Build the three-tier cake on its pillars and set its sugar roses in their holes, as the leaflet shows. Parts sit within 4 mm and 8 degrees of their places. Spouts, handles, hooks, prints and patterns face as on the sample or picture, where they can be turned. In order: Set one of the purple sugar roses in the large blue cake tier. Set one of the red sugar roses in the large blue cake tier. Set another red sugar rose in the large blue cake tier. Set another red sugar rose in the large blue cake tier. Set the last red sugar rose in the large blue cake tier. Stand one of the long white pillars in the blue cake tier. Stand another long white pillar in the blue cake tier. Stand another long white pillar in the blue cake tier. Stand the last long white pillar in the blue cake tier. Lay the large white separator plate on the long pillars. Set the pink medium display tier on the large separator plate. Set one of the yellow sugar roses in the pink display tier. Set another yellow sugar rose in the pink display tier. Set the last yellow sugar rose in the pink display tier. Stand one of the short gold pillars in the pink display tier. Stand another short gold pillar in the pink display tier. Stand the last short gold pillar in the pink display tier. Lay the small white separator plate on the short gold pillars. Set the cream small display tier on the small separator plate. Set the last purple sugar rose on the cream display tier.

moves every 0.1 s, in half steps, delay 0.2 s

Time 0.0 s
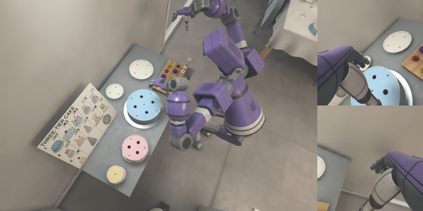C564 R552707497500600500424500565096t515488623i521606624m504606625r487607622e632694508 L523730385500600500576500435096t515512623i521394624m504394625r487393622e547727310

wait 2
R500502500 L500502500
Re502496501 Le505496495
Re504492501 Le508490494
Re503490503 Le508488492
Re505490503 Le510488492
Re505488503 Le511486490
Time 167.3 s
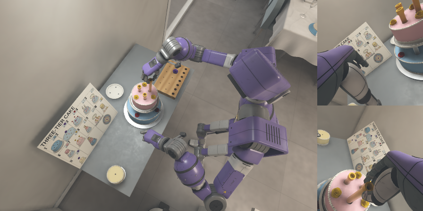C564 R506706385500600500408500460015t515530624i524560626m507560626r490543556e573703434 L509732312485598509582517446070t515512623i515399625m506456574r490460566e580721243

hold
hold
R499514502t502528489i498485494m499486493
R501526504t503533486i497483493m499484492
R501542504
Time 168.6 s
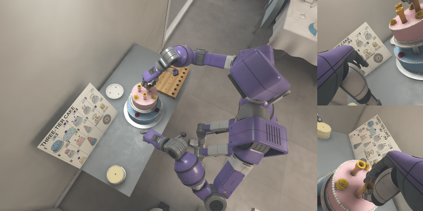C564 R506723386499600500408499460014t515530624i524559625m507560625r490543556e580712435 L509732312485598509582518446070t515512623i515399625m506456574r490460566e580721243

R500510500t502525491i497487495m499488495
R500506500t501509498i499496499m499496499
Rt500499500i500501500m500501500
R500500500t500499500i500501500m500501500
R500482500t500499500i500502500m501502500
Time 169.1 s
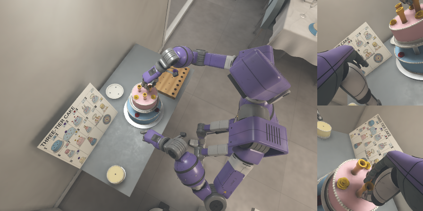C564 R506723386499600500408499460016t515529624i524560626m506560625r490543556e580712435 L509732312485598509582518446070t515512623i515399625m506456574r490460566e580721243

R500462500t500498500i500502500m500502500
R500450500t500495500i500507500m500506500r500499502
R500454500t500492500i500510500m500510500r500499505
R500472500t500495500m500508500r500499505
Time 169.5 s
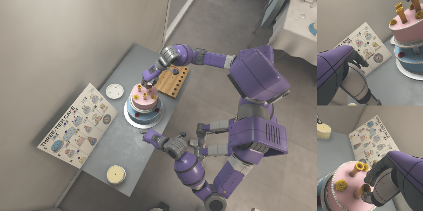C564 R506718386500600500408500460021t515527624i524563626m507563625r490543556e578710435 L509732312485598509582518446070t515512623i515399625m506456574r490460566e580721243

Rt500498500r500499506
Ri499501500r500499505
Rr500499504
B501500500
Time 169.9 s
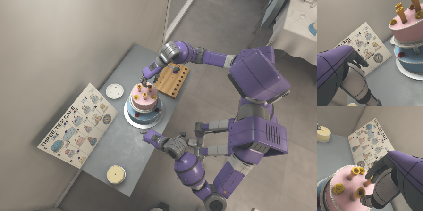C564 R506713386500600500408500460036t515521624i524572626m507572625r490541563e576707434 L509732312485598509582518446070t515512623i515399625m506456574r490460566e580721243

Rr500500501 B509500500
Rr500500501 B523502501
B538504502
B550505502
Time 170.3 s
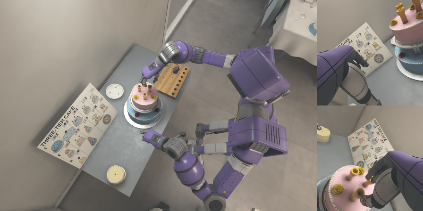C564 R503712386499600500408499460036t515521624i523572626m507572625r490540566e572707435 L506732313485598509582518446070t515512623i515399625m506456574r490460566e576721244

B554505502
B552504503
B542503502
B529503501
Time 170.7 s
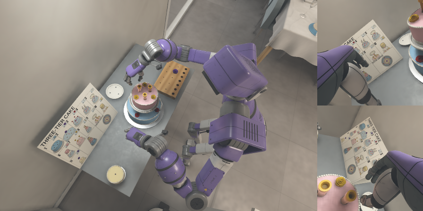C564 R479714388500600500409500459036t515521624i523572626m507572625r490540566e549707437 L482733315485599509583517447070t515512623i515399625m506456574r490460566e555721246

B513502501
hold
hold
hold
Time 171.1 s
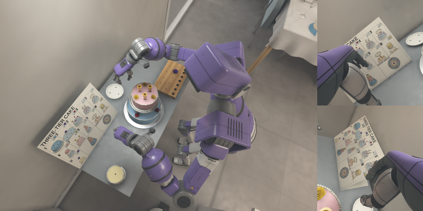C564 R471714388500600500409500459036t515521624i523572626m507572625r490540566e541707438 L474733315486599509583517447070t515512623i515399625m506456574r490460566e547721247

hold
hold
hold
hold
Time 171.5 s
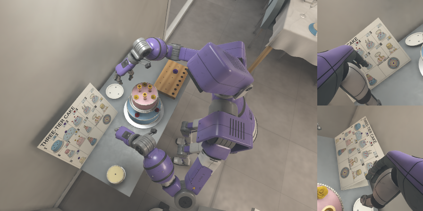C564 R472713388500600500409500459036t515521624i523572626m507572625r490540566e541707438 L475732315485598509583517447070t515512623i515399625m506456574r490460566e547721247

R492516508500502500500
R481536518500504500500
R470560527500508500500
R462576535500512500500
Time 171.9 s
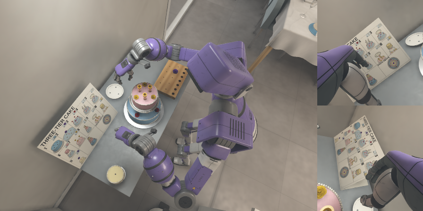C564 R470717390500600500408500460036t515521624i523572626m507572625r490540566e542708438 L476732315485598509583518447070t515512623i515399625m506456574r490460566e547721247

R458586541500514500500
R458584541499516502500
R459586539499516502500
R459586539499516502500
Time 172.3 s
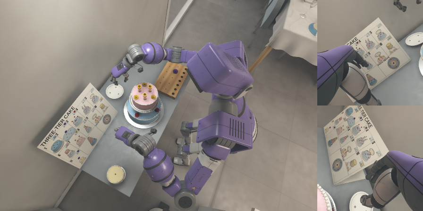C564 R461734398500600500405500470036t515521624i523572626m507572625r490540566e546714437 L475732315485598509583517447070t515512623i515399625m506456574r490460566e547721247

R459586537501516502500
R462588535501518502500
R462590533499518502500
R465592532499516502500
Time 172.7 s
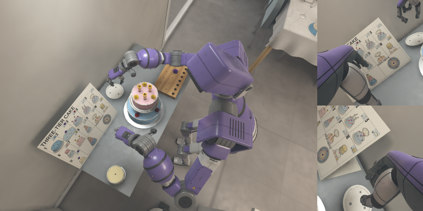C564 R453753407500600500402500482036t515521624i523572626m507572625r490540566e546719434 L476732315485598509583517447070t515512623i515399625m506456574r490460566e547721247

R470592527501514502500
R473592522502512501500
R484570512499508502500
R493550504499504502500
